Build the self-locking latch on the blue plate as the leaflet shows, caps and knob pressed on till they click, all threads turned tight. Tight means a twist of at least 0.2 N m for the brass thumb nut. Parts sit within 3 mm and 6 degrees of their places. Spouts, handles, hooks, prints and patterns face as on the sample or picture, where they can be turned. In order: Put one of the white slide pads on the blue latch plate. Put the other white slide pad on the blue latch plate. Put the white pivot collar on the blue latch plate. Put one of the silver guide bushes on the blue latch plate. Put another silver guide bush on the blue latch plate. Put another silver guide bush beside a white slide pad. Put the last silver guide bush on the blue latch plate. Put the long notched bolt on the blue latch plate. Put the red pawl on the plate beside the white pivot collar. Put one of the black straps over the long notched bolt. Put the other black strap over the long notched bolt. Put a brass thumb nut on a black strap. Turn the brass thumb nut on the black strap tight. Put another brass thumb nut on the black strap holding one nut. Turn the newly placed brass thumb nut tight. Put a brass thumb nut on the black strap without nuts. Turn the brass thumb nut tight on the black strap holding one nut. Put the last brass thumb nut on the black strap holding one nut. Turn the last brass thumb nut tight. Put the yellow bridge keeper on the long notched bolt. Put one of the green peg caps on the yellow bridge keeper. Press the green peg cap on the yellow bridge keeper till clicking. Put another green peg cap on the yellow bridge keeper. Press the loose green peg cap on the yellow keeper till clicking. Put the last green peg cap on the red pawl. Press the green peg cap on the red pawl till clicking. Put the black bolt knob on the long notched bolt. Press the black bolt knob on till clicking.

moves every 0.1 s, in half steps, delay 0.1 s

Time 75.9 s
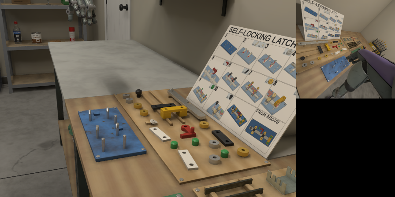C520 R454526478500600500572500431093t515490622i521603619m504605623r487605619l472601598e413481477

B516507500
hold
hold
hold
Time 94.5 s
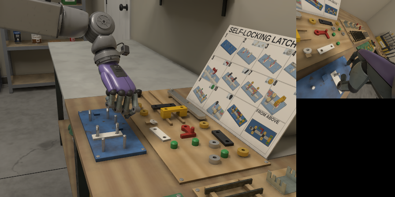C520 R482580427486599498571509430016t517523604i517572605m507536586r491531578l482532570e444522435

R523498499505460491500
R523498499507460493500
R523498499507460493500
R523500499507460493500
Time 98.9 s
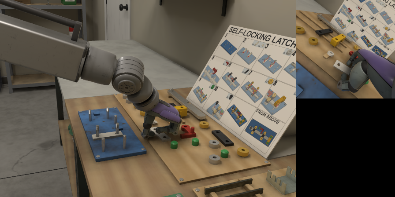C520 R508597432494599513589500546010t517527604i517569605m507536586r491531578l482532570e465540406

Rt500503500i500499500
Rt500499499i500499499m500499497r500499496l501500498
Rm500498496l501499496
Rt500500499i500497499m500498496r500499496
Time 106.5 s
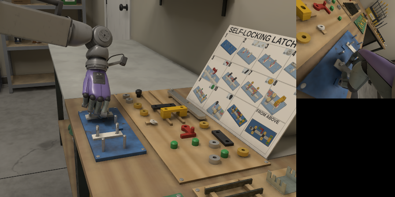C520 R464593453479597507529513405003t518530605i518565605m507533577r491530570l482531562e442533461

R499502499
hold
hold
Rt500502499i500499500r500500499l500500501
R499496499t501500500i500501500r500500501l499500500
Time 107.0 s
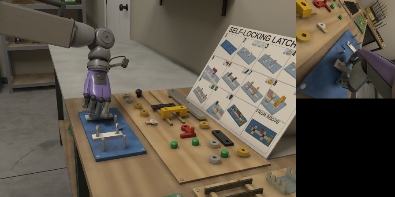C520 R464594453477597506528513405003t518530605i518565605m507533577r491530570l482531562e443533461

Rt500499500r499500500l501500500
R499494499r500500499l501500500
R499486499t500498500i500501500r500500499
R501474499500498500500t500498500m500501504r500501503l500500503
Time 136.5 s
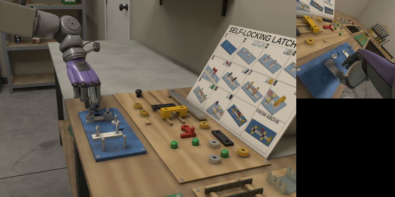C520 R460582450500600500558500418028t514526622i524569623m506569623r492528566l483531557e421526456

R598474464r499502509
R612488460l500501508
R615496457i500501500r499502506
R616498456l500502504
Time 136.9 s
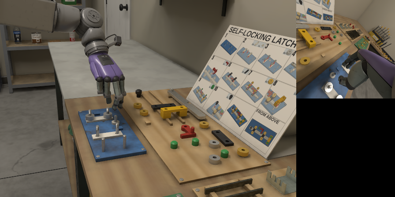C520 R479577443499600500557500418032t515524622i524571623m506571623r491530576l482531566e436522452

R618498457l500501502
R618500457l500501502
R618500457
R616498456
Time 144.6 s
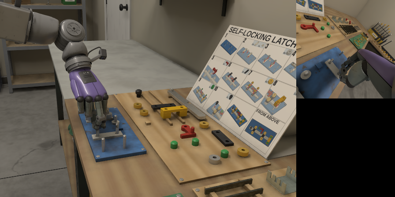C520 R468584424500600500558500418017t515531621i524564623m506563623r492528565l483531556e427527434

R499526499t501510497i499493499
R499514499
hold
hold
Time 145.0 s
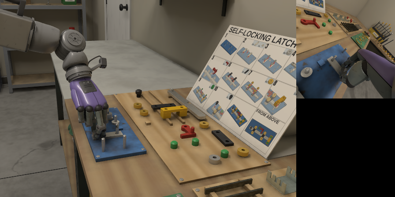C520 R468590424500600500558500418017t515531622i524563623m507563623r492528565l483531556e427531434

hold
Rt500506499i499497500m500497499r500500499
Rt500501500i499500500m500501500r500500501l500500501
R499496499t500499500i500501500r499500500l500500499
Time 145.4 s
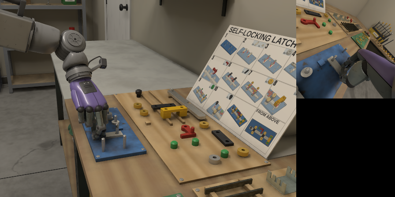C520 R468590424500600500558500418017t515530622i524563623m507563623r492528565l483531556e427531434

R499494499m500501500r500500499l500500499
R499484499t500499500i500501500m500501500r500500499l501500500
R499474499t500501500i500499500m500499500l500500501
R507456496500498500500t500498500i500503500m500503500l500500501
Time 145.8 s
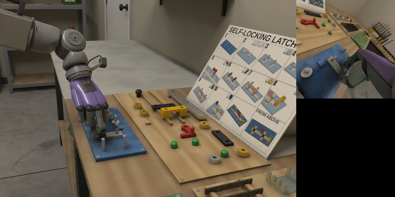C520 R468588424500600500558500418021t515529622i524565623m507565623r492528565l483531556e427529434

R520446491500494500500t500494500i500507500m500507500r500500503l500500504
R550448482500482500500i500507500l500500505
R580462471500472500500t500496500r500502508l500501510
R602480462499464499500i499502499r500502507l500500506
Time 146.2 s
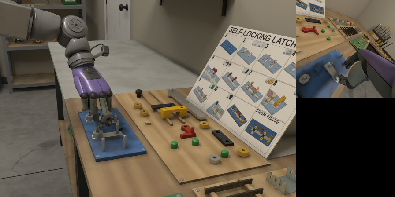C520 R474579422499600500564501423032t515524622i524571624m507571623r492528568l483531559e433522430

R612492458499462499500r500501505l500500506
R613498456500460497500r500501503l500500505
R616500456501460499500r500501503
R613498456501460499500
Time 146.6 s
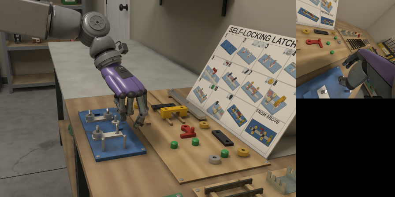C520 R493577415499600500579501439033t515523622i524572623m507572623r492530575l483531566e445521422

R613498456500460497500i500499500r499501502l500501502
R613500456500460497500
R612502458500462497500
R599508462501466499500l500501501
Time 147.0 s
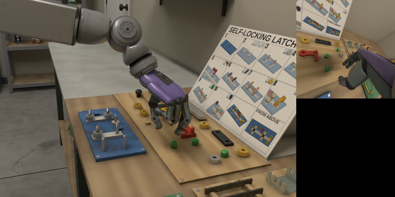C520 R518577406499600500594501465033t515523622i523571623m507572623r491531578l482531569e468522407

R585514468501470499500l500501501
R556518479501480499500
R531518488500488497500
R510512496
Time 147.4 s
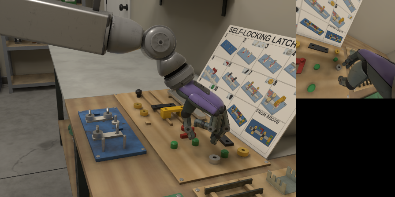C520 R532580401499600500598501481033t515523622i523571623m507572623r491532579l482532570e479524400

hold
hold
hold
hold
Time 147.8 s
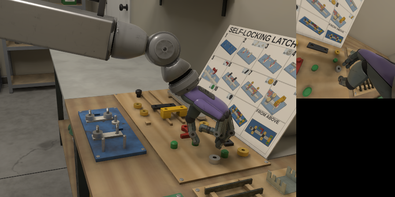C520 R533582400500600500599500483033t515523622i523571623m507572623r491532579l482532570e481526399

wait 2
R507504501
R517514502
R523532502
R523546502
R514546502
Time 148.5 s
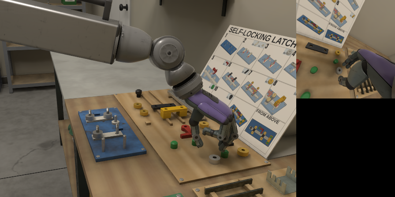C520 R536585401500600500599500483033t515523622i523571623m507572623r491532579l482532570e483529400

R504534501t500502500m500497500
R499518499t500506500i500496500m500494500
Rt500509500i500493500
R499500499t500505500i500490500m500494500
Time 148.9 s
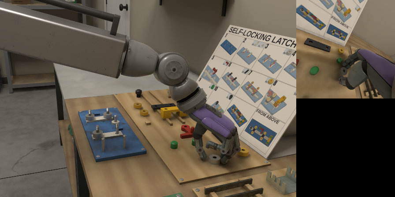C520 R538592401500600500599500483030t515525622i523571623m507569623r491532579l482532570e486535400

Rt500505500i500496500m500494500
Rt500501499i500499500m500499499
Rt501506498m500498499r500499498
Rt501511496i499496499m499497498r501499496l501500497
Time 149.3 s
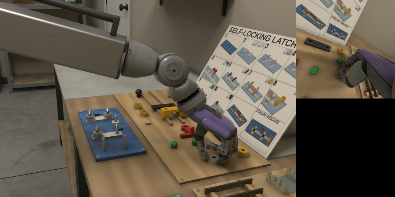C520 R538592401500600500599500483020t515529622i524565623m507564624r491532579l482532570e486536400

Rm499495498l502499496
Rt501509498r500499496
Rt501508498i500495499r500499496l501499496
Rr500499496l501499496
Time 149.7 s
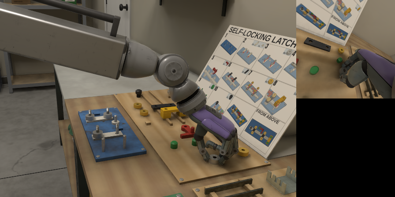C520 R538592401500600500599500483018t515531621i523565623m506564623r492531575l483531566e486536400

R497492500r500499496
R497484500r500499496l501500496
R496464502t500508498r500499496
R493442502
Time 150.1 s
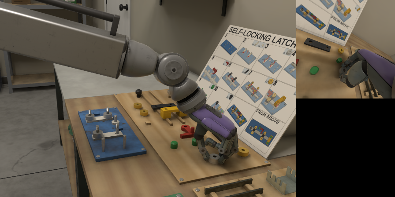C520 R538591401500600500599500483018t515531622i524565623m506564622r492529571l484530561e485533400

R473432511i499494499r500499496l500500498
R447436524
R420454537t501509497r500500496l500500498
R404472546t501510497m501495499r500500496
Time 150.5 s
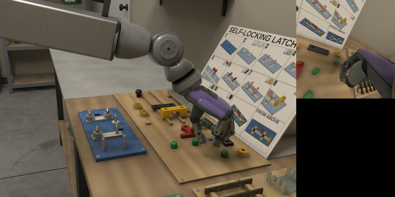C520 R532579404500600500599500483018t515531622i524564623m506564622r492528567l483530558e476523404

R395488546t501512496i498493498
R392496549r500500497
R392498549
R394498551
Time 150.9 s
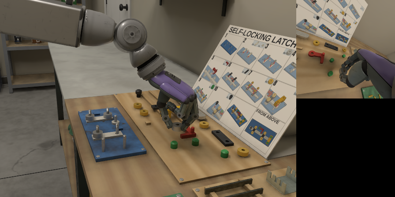C520 R512577414501600500599499483017t515531622i524564623m507564623r492528565l483531557e456522411

R394498551
R392500549
R399504545
R415510538
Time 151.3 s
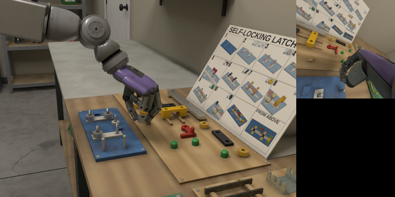C520 R491577424501600500599499483017t515531622i523564623m507564623r492528565l483531557e437522419

R437514528
R461516518
R480514509t502507498i499495499m499496498
hold
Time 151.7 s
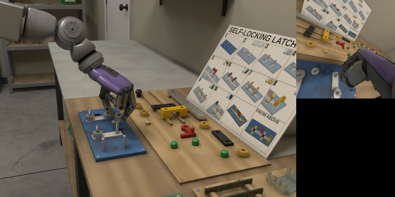C520 R480580429500600500599500483017t515531622i523564623m507564623r492528565l483531557e429524422

Rr500501498
Rt501508498m500497499
hold
hold
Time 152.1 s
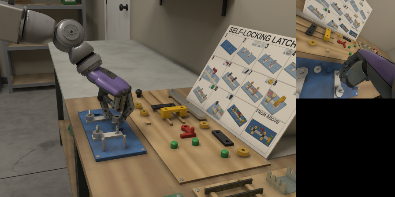C520 R480581429500600500599500483018t516531622i523565623m506563623r492529564l483531557e429524422

R500500497
R501502496
R500504497
R499506499
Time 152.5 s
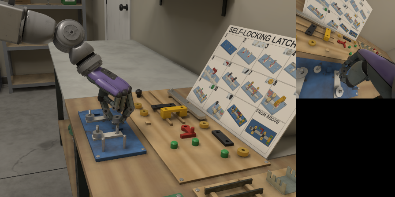C520 R480581429500600500599500483018t516531622i523565623m506563623r492529564l483531557e429524422

R499508499
R499512499
R499522499
R499532499
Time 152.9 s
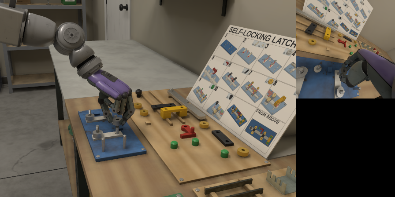C520 R480584429500600500599500483018t516531622i523565623m506563623r492529564l483531557e429527422

R499532499t499508498r499500499
R499524499
R499514499
hold
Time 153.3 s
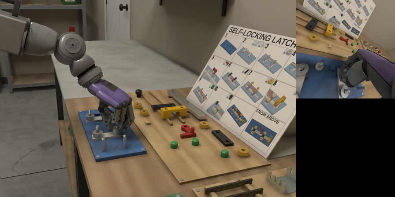C520 R480590429500600500599500483018t514531622i523565623m506563623r492529564l483531557e429531422

hold
R499498499t501507498i500496499m500498499
R499496499t500502500i500499500m500499500r500500499
Rt500499500i500501500m500501500r501500500l501500500
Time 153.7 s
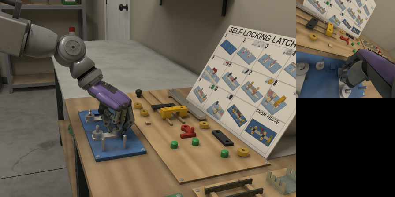C520 R480590429500600500599500483018t514531622i524565623m506564623r492529564l483531557e429531422

R500494497r500500499l501500500
R499484499t500499500i500501500m500501500r499500500l499500500
R500472500t500501500i500499500m500499500r499500500l499500500
R504456507500498500500t500499500i500501500m500501500
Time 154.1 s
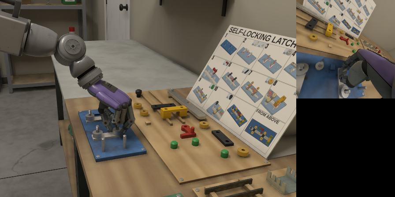C520 R480589429500600500599500483021t514529622i523566623m506565623r492529564l483530556e429530422

R515446517500496500500t501495500i500505500m500505500r500500503l501500502
R535448542500490500500t501492500i500509500m500509500r500501509l501501509
R555462567500482500500i500506500m500507500l501500509
R570480586500476500500l500501509
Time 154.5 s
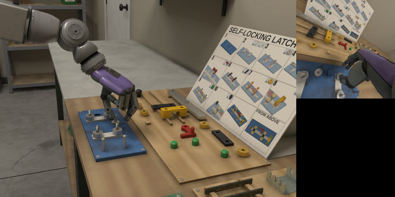C520 R485579434500600500599500487032t515524622i524572623m506571623r492529570l483531561e435522427

R576492591501476499500r500501503
R576498594503476500500r500501503l499502504
R579498594503474500500r500501503l500502504
R579498594501474499500r499501503l500501502
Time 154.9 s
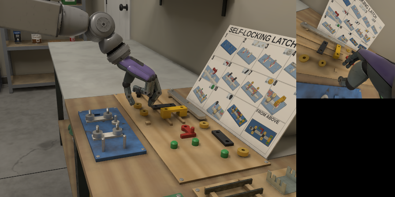C520 R497577450499600500600501501036t515522622i524573623m506573623r492530575l482531567e447522436

R579498594501474499500l500500502
R577500596501474499500
R577502593501476499500
R569504585501478499500
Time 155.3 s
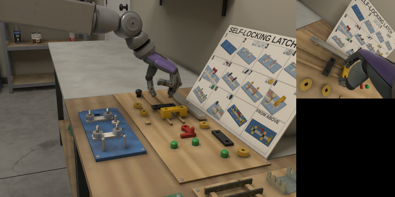C520 R513577468499600500598501519036t515522622i524573623m506573623r491531578l482532570e464522449

R560508571501482499500
R541512547501486499500
R523514528
R509510511
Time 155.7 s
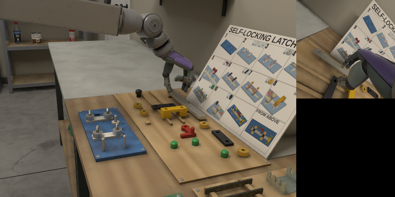C520 R525579483500600499595501531036t515522622i524573623m506573623r491531578l481532570e477524460

hold
hold
hold
hold
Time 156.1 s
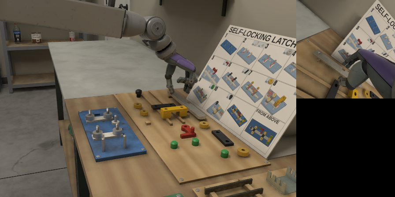C520 R526580484500600500595500532036t515522622i524573623m506573623r491531578l481532570e479525461

R503502503500498500500
R510508507
R519522512
R522534515
R516542512
